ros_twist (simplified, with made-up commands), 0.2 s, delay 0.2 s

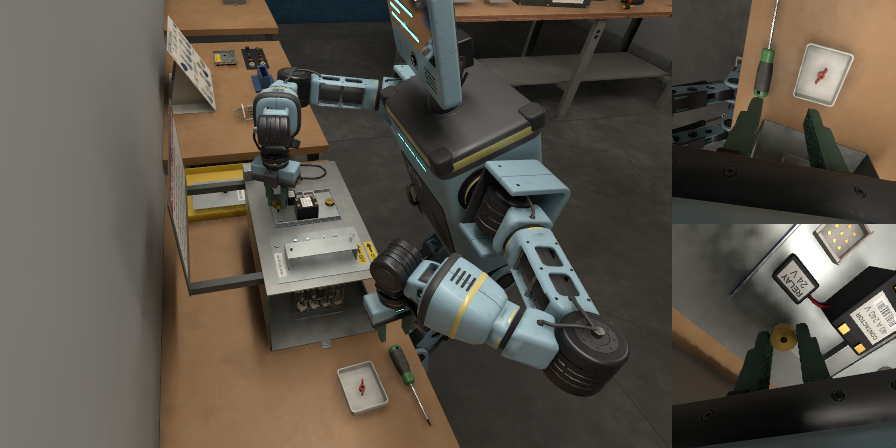R 479 -66 995, -1 0 -100, -87 50 1, 25. L 313 350 955, -14 0 -99, 99 6 -14, 42. Base. Camera 618 822 1715, -24 -71 -66, -96 27 6

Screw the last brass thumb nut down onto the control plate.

right_twist: {linear: {x: -0.003, y: 0.000, z: -0.025}, angular: {x: 0.00, y: 0.00, z: 0.00}}
right_gripper: {position: 0.000}
left_twist: {linear: {x: 0.000, y: 0.000, z: 0.000}, angular: {x: 0.00, y: 0.00, z: 0.00}}
left_gripper: {position: 0.042}
cmd_vel: {linear: {x: 0.000, y: 0.000}, angular: {z: 0.00}}
